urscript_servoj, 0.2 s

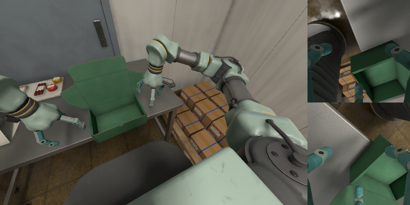R joints 80 45 -68 111 -130 120 105, 471 -185 123, 4 17 -99, -17 97 16, 104, tips 0 -59 146, 52 30 146, -52 30 147. L joints 77 47 -64 121 -133 122 39, 437 186 129, 8 -16 -98, 98 17 5, 104, tips 0 60 147, 53 -30 147, -52 -30 146. Torso joints 295. Base. Camera 96 -33 528, 60 -28 -75, -42 -91 0
servoj([1.3893, 0.7778, -1.1827, 1.9384, -2.2734, 2.0858, 1.8354]) # right
rq_move(69) # right
set_thumb([0.000, -0.059, 0.146]) # right
set_index([0.052, 0.030, 0.146]) # right
set_middle([-0.052, 0.030, 0.147]) # right
servoj([1.3493, 0.8209, -1.1122, 2.1127, -2.3135, 2.1295, 0.6818]) # left
rq_move(68) # left
set_thumb([0.000, 0.060, 0.147]) # left
set_index([0.053, -0.030, 0.147]) # left
set_middle([-0.052, -0.030, 0.146]) # left
set_torso([0.295])
set_base([0.000, 0.000, 0.0000])

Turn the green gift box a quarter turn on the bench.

servoj([1.3331, 0.8368, -1.1477, 1.8715, -2.2399, 2.0649, 1.8600]) # right
rq_move(70) # right
set_thumb([0.000, -0.060, 0.146]) # right
set_index([0.051, 0.029, 0.146]) # right
servoj([1.2662, 0.7997, -1.0224, 2.0275, -2.3824, 2.2224, 1.1772]) # left
set_middle([-0.052, -0.030, 0.147]) # left
